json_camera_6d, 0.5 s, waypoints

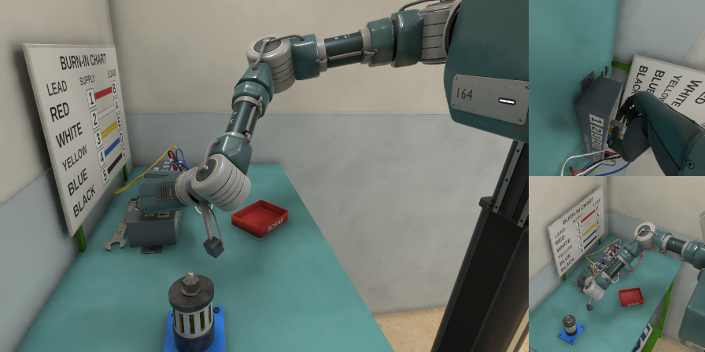R -210 54 634, -22 10 97, -97 8 -23, 5, tips 16 33 107, 18 60 109, 7 45 62, -10 43 55, -22 43 50. Base. Camera 1194, 4 -92 -39
{"arm": {"position": [-0.210, 0.054, 0.634], "rotation": [0.098, 0.992, -0.079, -0.970, 0.077, -0.232], "gripper": 0.005, "thumb": [0.016, 0.033, 0.107], "index": [0.018, 0.060, 0.109], "middle": [0.007, 0.045, 0.062], "ring": [-0.010, 0.043, 0.055], "little": [-0.022, 0.043, 0.050]}, "base": [0.000, 0.000, 0.000]}

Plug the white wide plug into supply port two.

{"arm": {"position": [-0.209, 0.032, 0.632], "rotation": [0.098, 0.992, -0.078, -0.970, 0.078, -0.230], "gripper": 0.010, "thumb": [0.016, 0.030, 0.107], "index": [0.017, 0.064, 0.109], "middle": [0.007, 0.045, 0.062], "ring": [-0.010, 0.043, 0.055], "little": [-0.022, 0.043, 0.050]}, "base": [0.000, 0.000, 0.000]}
